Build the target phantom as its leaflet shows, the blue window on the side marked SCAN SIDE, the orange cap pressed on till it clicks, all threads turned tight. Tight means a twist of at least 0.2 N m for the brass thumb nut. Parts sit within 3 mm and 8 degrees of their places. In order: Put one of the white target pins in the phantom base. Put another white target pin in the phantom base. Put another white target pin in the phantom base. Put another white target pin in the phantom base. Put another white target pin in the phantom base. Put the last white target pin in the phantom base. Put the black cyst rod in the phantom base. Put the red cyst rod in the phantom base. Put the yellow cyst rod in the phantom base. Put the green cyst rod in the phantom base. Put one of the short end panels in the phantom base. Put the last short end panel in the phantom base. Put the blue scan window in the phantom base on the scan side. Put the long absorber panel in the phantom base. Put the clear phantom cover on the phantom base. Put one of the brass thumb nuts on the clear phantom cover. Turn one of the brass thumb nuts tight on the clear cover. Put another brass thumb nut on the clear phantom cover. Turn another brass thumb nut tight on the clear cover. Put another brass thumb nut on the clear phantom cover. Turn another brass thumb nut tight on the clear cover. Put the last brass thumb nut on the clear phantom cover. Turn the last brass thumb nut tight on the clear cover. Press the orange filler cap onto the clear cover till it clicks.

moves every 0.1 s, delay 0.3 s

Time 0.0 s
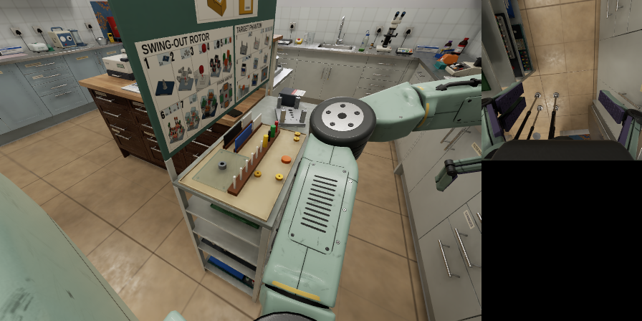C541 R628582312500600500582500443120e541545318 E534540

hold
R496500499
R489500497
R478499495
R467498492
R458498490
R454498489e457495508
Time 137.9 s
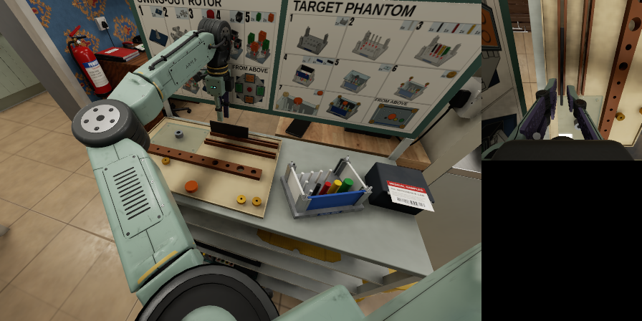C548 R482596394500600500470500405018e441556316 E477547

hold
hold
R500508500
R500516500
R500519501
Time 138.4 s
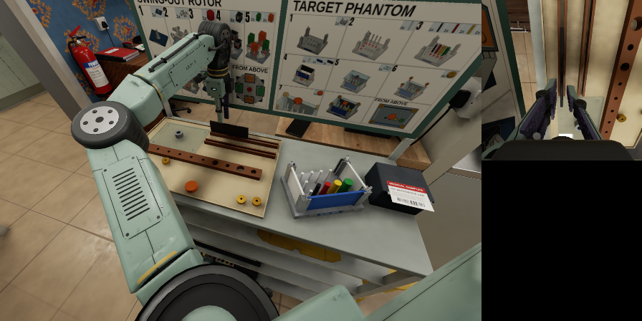C548 R482597394500600500470500405018e441556316 E477547

R500517500
R500510500
R500503500
hold
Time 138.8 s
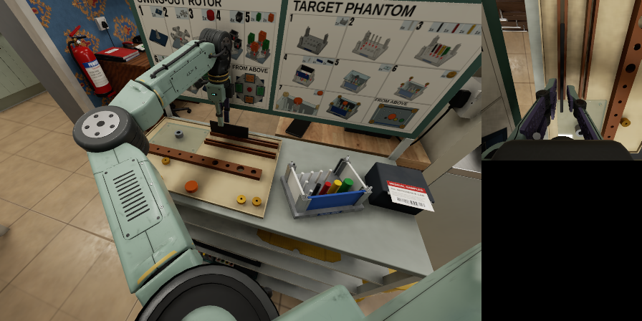C548 R482602394500600500470500405018e440559316 E477547

R500500500500501500482
hold
R500500500500500500500
hold
hold
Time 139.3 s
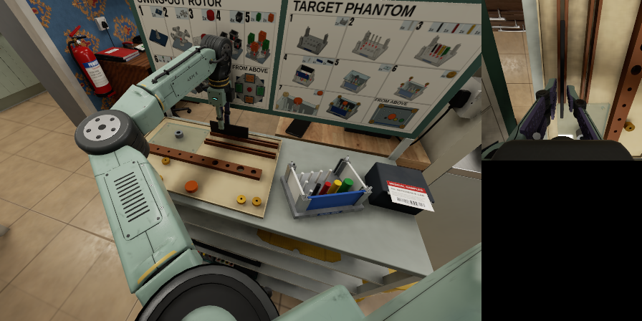C548 R482605394500600500469500405017e439560316 E477547

hold
hold
hold
hold
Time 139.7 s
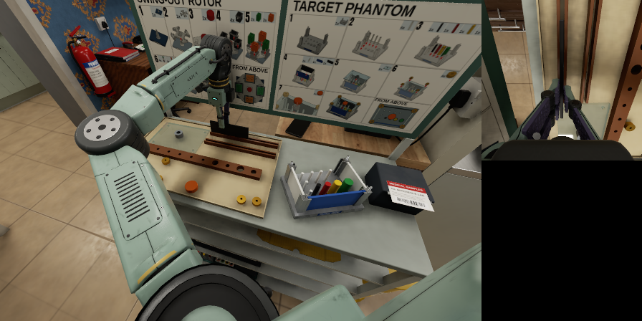C548 R482605394500600500469500405006e439560316 E477547

hold
R500491500e501492498
R500479500
R501462499
R504452497500499500500
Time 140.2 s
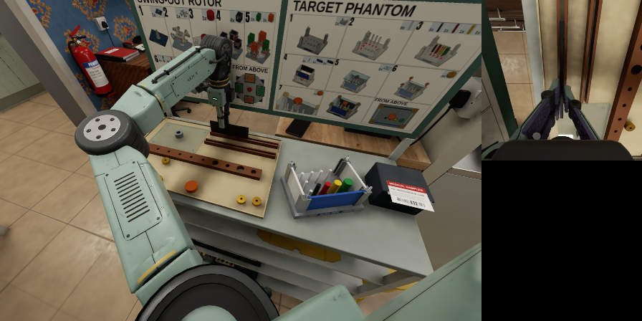C548 R482605394500600500469500405005e439559316 E477547

R510447492500498500500e513472499
R517449486500497500500e513471497
R525457480500495500500e511475496
R533465474499494500500e509480496
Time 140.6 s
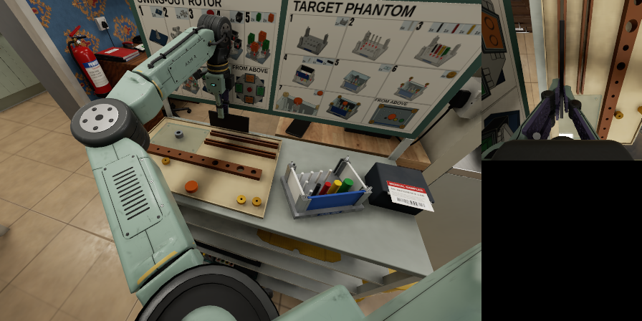C548 R483588393500600500470500405005e443550316 E477547

R539475470499493500500e507484496
R542483467500493500500e506486497
R544492465500492500500e505490497
R545497464499492500500e507491499
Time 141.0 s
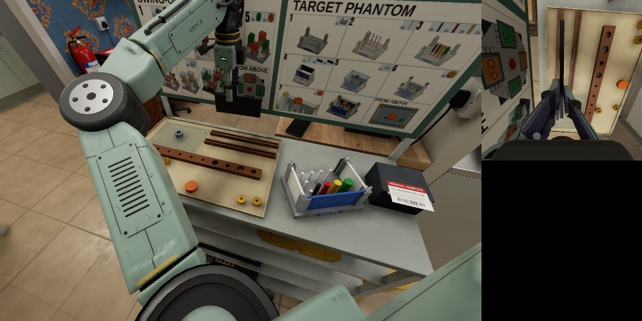C548 R495570383500600500477500403005e447541314 E477547

R545500465499492499500e509491500
R546501464499491499500e511490501
R545502464499491499500e513491502
R545504464499492499500e516499508
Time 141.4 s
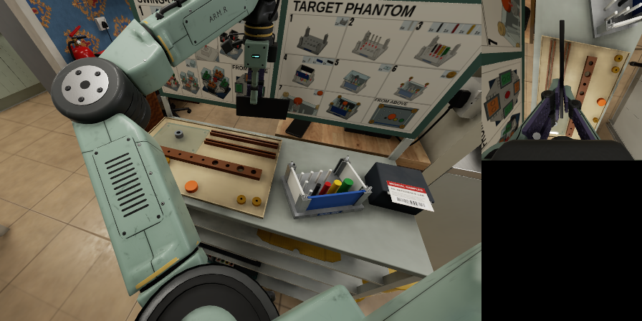C548 R514567369499600501489501401005e450536313 E477547

R544508465499492499500e518506513
R544512466500492499500
R541518468500493500500e520508514
R536524472499494500500e519515517
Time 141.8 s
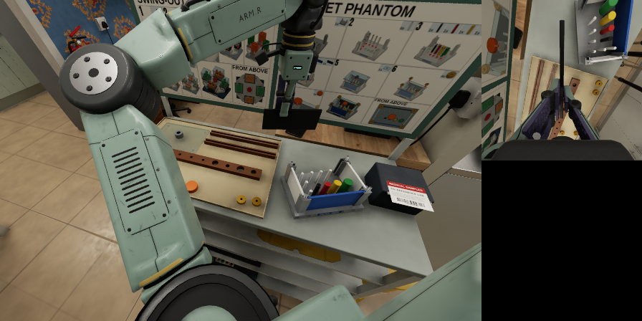C548 R533568353500600500501500400005e457535316 E477547

R524526482499496499500
R510522492500498499500
R503516497
R501509499
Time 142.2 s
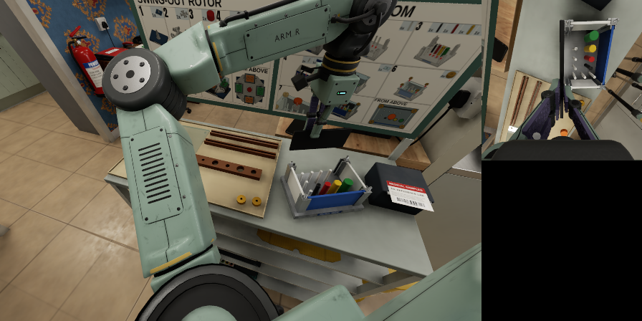C548 R548575341499600500510500401005e463538320 E477547

R500505501
R499503501
hold
R500500500
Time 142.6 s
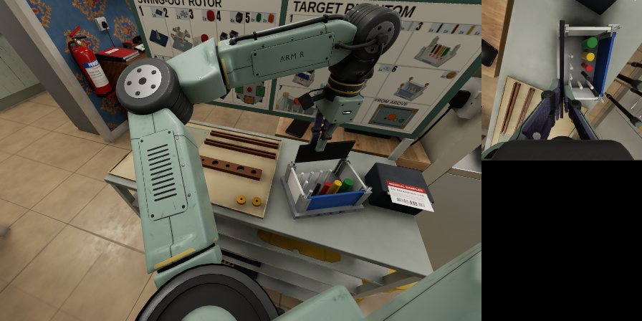C548 R550583339500600500512500401005e464541322 E477547

hold
hold
R500503500
R500508500
R500512500
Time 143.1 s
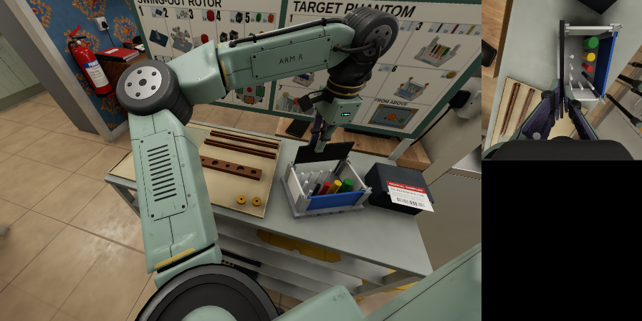C548 R550583339500600500512500401005e464542322 E477547

R500515500
R500519500
R500524500e497508502
R500526500
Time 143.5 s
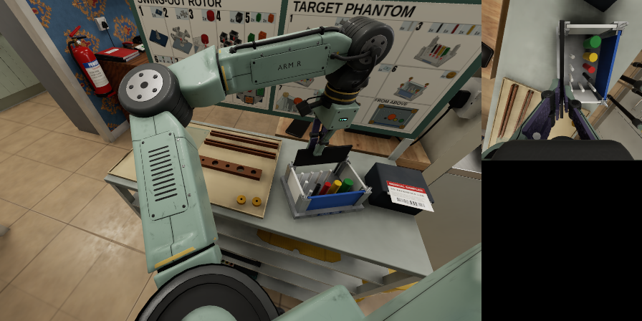C548 R550588339500600500512500401005e463544323 E477547

R500524500
R500518500
R500511500
R500505500
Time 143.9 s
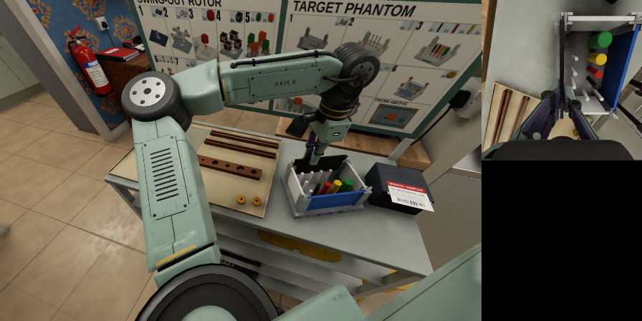C548 R550597339500600500512500401005e462547324 E477547

R500502500
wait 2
R500502500500500500510
R500502500500500500506
hold
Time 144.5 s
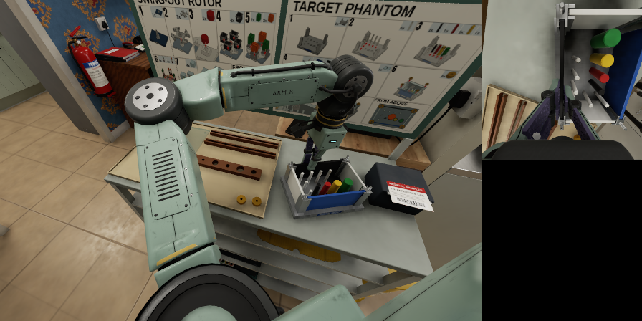C548 R550601339500600500512500401005e462550325 E477547

hold
R500494499
R500485500
R497477502500499500500e499488495
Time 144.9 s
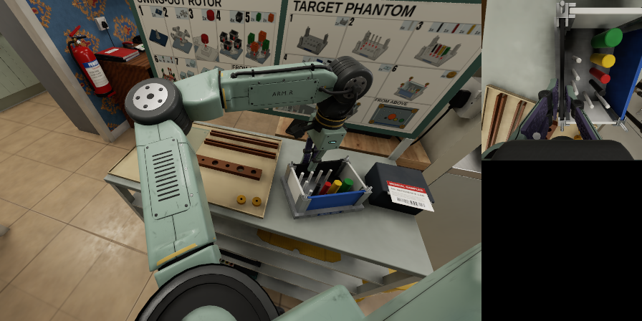C548 R550602339500600500512500401012e462550325 E477547

R491473504500497500500e495486492
R479477510500493500532e485490490
R464488517500489500500e473497487
R453496523499486500500e465501483
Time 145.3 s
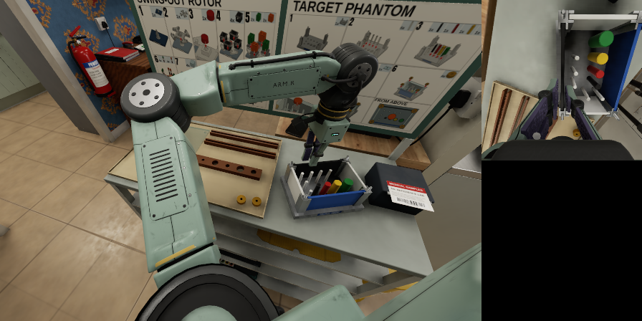C548 R549593340500600500514500401012e461546323 E477547

R449500524499485500500
R448500524500485500500
R448500524500485501500
R449500524500485501500e474501481
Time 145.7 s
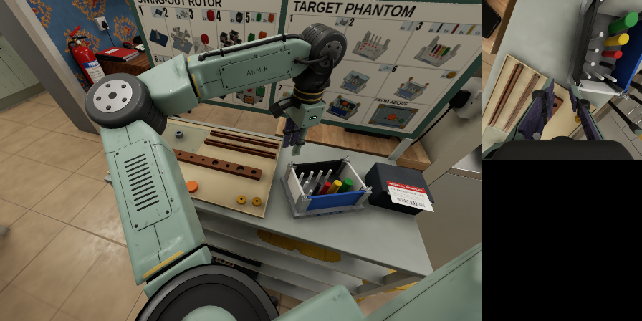C548 R531590349501600500532500405036e448546317 E477547

R448500525500485501500e476500480
R449500524500485501500e479502482
R449500524500485500500e482503484
R449500524501485500500
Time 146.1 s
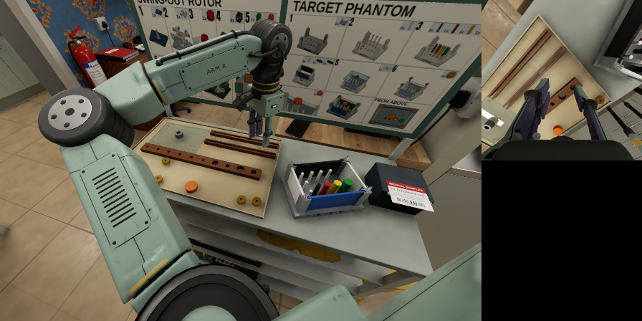C548 R508590359500600500553500415044e436547309 E477547

R449500524501485501500
R449501524500485501500
R448502524500485501500e493501493
R448504524500485501500e495499494
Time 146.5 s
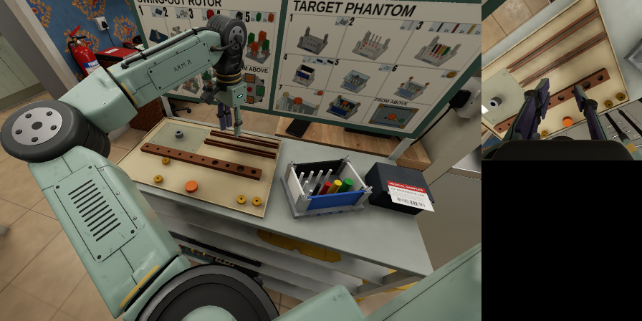C548 R487590370501600500570499429044e429549303 E477547

R450504524501485501500
R449507524501485500500
R449510524501485500500
R452515523500485501500
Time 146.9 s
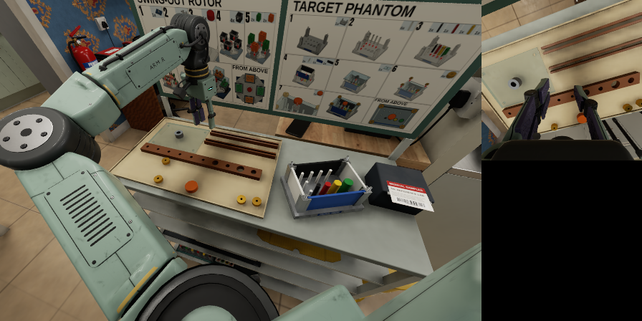C548 R464591380500600500584500446044e426550301 E477547

R456522522500486501500e503510507
R467526517501490501500e501510505
R481525510501495501500
R494519504501498501500
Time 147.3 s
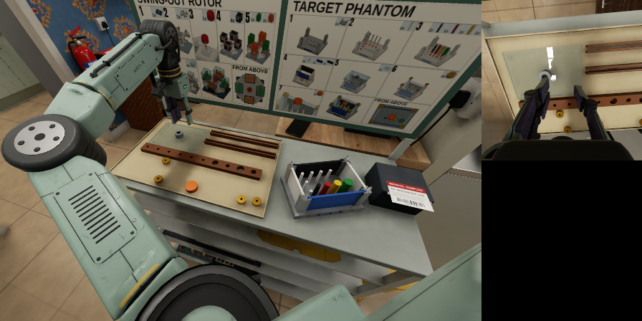C548 R444597390501600499594499466044e427555303 E477547

R499512502
R500507501
R500504500
hold
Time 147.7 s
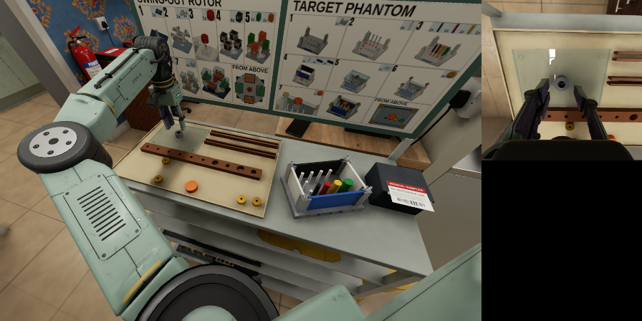C548 R438606392500600500596500471044e426559304 E477547

hold
R501500500
hold
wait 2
R501507500
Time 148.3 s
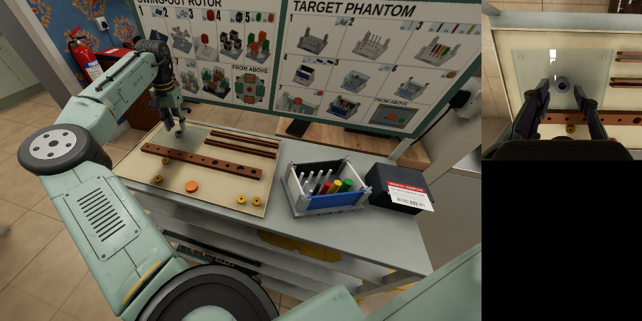C548 R438607392500600500596500471044e426559304 E477547

R501514500
R500517500
R500515500500499500500
R500509500
R500503500
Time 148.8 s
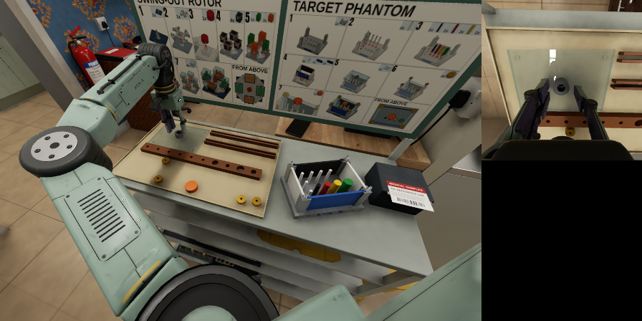C548 R439611392500600500596500471044e425562304 E477547

hold
R500500500500500500477
hold
hold
hold
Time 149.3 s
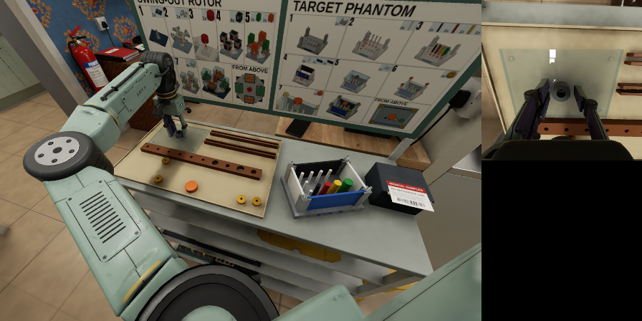C548 R439614392500600500596500472044e425563304 E477547

hold
hold
hold
hold
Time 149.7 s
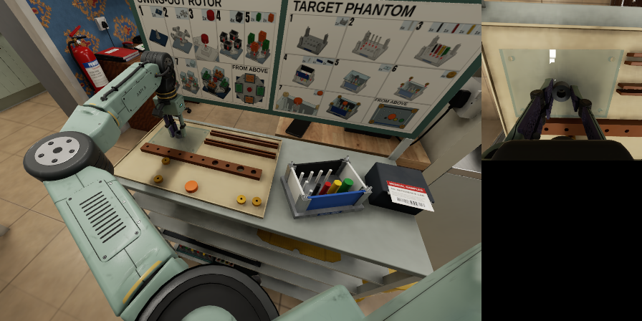C548 R439614393500600500596500472030e425563304 E477547

hold
hold
R500491500e502491500
R500481500
R502465499
